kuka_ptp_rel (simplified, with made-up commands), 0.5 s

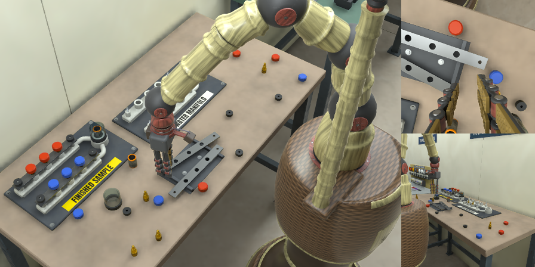R joints -46 13 30 99 -1 39 21, 398 372 990, 0 -1 -100, -43 90 -1, 30. Torso joints 282. Base. Camera -358 1042 2297, 44 -48 -76, -74 -67 0

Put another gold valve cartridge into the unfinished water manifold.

PTP_REL {A1 -11.97, A2 4.26, A3 -0.56, A4 -4.51, A5 -0.19, A6 0.51, A7 12.63}
